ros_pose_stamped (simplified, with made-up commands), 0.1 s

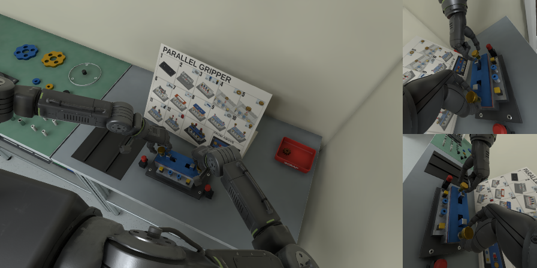R 441 -198 97, -3 -5 -100, 67 74 -6, 18, tips 11 18 104, 12 61 106, 5 37 57, -8 34 52, -18 34 46. L 462 -56 95, 0 0 -100, -38 92 0, 15, tips 15 -21 104, 13 -61 105, 6 -37 53, -8 -35 48, -18 -35 43. Base. Camera 70 -265 876, 53 11 -84, 28 -96 6
right_pose: {position: {x: 0.4409, y: -0.1976, z: 0.0965}, orientation: {x: -0.362, y: -0.932, z: 0.031, w: 0.007}}
right_gripper: {position: 0.0185}
right_thumb: {thumb_x: 0.0114, thumb_y: 0.0181, thumb_z: 0.1044}
right_index: {index_x: 0.0122, index_y: 0.0614, index_z: 0.1058}
right_middle: {middle_x: 0.0052, middle_y: 0.0370, middle_z: 0.0572}
right_ring: {ring_x: -0.0083, ring_y: 0.0339, ring_z: 0.0516}
right_little: {little_x: -0.0183, little_y: 0.0339, little_z: 0.0459}
left_pose: {position: {x: 0.4618, y: -0.0557, z: 0.0955}, orientation: {x: 0.196, y: -0.981, z: -0.001, w: 0.001}}
left_gripper: {position: 0.0154}
left_thumb: {thumb_x: 0.0155, thumb_y: -0.0213, thumb_z: 0.1044}
left_index: {index_x: 0.0130, index_y: -0.0612, index_z: 0.1052}
left_middle: {middle_x: 0.0057, middle_y: -0.0375, middle_z: 0.0533}
left_ring: {ring_x: -0.0080, ring_y: -0.0349, ring_z: 0.0485}
left_little: {little_x: -0.0181, little_y: -0.0347, little_z: 0.0431}
base: {forward: 0.0000, left: 0.0000, turn_left: 0.000}

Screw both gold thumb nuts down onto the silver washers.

right_pose: {position: {x: 0.4422, y: -0.1989, z: 0.0982}, orientation: {x: -0.064, y: -0.998, z: 0.017, w: 0.001}}
right_gripper: {position: 0.0136}
right_thumb: {thumb_x: 0.0128, thumb_y: 0.0216, thumb_z: 0.1044}
right_index: {index_x: 0.0127, index_y: 0.0558, index_z: 0.1053}
right_middle: {middle_x: 0.0052, middle_y: 0.0368, middle_z: 0.0624}
right_ring: {ring_x: -0.0082, ring_y: 0.0340, ring_z: 0.0555}
right_little: {little_x: -0.0173, little_y: 0.0330, little_z: 0.0505}
left_pose: {position: {x: 0.4641, y: -0.0572, z: 0.0978}, orientation: {x: 0.489, y: -0.872, z: 0.005, w: -0.003}}
left_gripper: {position: 0.0135}
left_thumb: {thumb_x: 0.0125, thumb_y: -0.0233, thumb_z: 0.1044}
left_index: {index_x: 0.0130, index_y: -0.0589, index_z: 0.1052}
left_middle: {middle_x: 0.0057, middle_y: -0.0365, middle_z: 0.0603}
left_ring: {ring_x: -0.0080, ring_y: -0.0339, ring_z: 0.0540}
left_little: {little_x: -0.0181, little_y: -0.0332, little_z: 0.0486}
base: {forward: -0.0001, left: 0.0000, turn_left: 0.000}
